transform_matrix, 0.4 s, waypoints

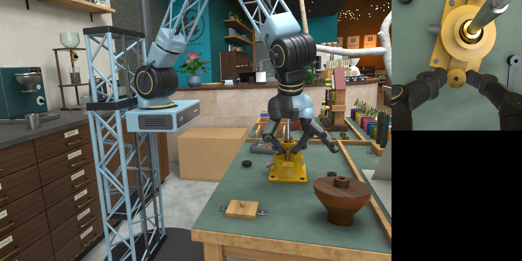R 566 -261 106, -2 31 -95, 98 19 4, 21, tips 0 -24 175, 30 114 166, 0 20 177, -30 118 163. Camera 544 -1109 349, -28 94 -21, 96 27 -6
matrix: -0.194 0.981 -0.021 0.566 0.932 0.191 0.307 -0.261 0.305 0.040 -0.951 0.106; gripper: 0.021; thumb: 0.000 -0.024 0.175; index: 0.030 0.114 0.166; middle: 0.000 0.020 0.177; ring: -0.030 0.118 0.163

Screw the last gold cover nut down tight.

matrix: 0.578 0.785 0.224 0.563 0.756 -0.618 0.213 -0.261 0.306 0.046 -0.951 0.107; gripper: 0.006; thumb: 0.000 -0.005 0.168; index: 0.030 0.109 0.170; middle: 0.000 -0.007 0.165; ring: -0.030 0.105 0.172
